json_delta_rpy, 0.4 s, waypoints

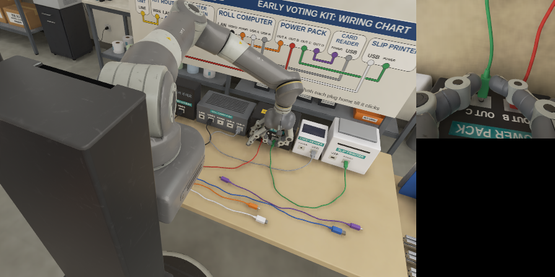R 615 -226 53, 10 -2 -99, -12 99 -3, 8, tips 0 -17 175, 30 97 176, 0 14 177, -30 94 176. Base. Camera -259 -245 775, 71 25 -66, 38 -92 6

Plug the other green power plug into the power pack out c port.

{"arm": {"position": {"x": 4.0, "y": 0.2, "z": 0.8}, "rotation": {"roll": 0.0, "pitch": -0.1, "yaw": 0.0}, "grip": 0.00, "thumb": {"thumb_x": 0.0, "thumb_y": 10.1, "thumb_z": -3.8}, "index": {"index_x": 0.0, "index_y": 0.3, "index_z": -0.1}, "middle": {"middle_x": 0.0, "middle_y": -14.8, "middle_z": -6.0}, "ring": {"ring_x": 0.0, "ring_y": 0.1, "ring_z": -0.1}}, "base": {"forward": 0.1, "left": 0.0, "turn_left": 0.0}}
